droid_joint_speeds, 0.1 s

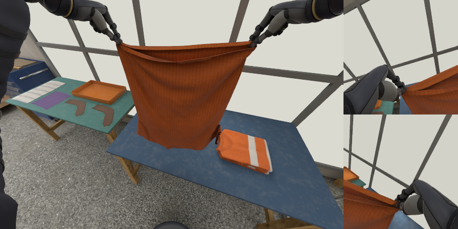R joints 146 54 -120 98 98 -47 49, 599 -226 1552, 32 35 -88, 94 0 34, 0, tips 14 41 125, 23 49 125, 7 51 126, -10 43 56, -22 42 51. L joints 95 51 -49 97 72 -80 46, 599 226 1553, 32 -34 -88, -94 0 -34, 0, tips 13 -42 124, 22 -44 123, 7 -54 125, -10 -43 56, -22 -42 51. Torso joints 936. Base. Head 4 43. Camera 133 5 1653, 73 5 -69, 7 -100 0

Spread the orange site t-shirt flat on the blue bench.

[-0.01, 0.00, 0.00, -0.01, 0.01, 0.00, -0.01, 1.00, 0.000, 0.000, 0.000, 0.000, 0.000, 0.000, 0.000, 0.000, 0.000, 0.000, 0.000, 0.000, 0.000, 0.000, 0.000, 0.00, -0.01, -0.01, -0.01, -0.01, 0.00, 0.00, 1.00, 0.000, 0.000, 0.000, 0.000, 0.000, 0.000, 0.000, 0.000, 0.000, 0.000, 0.000, 0.000, 0.000, 0.000, 0.000, 0.000, 0.000, 0.000, 0.00, 0.00, 0.00]
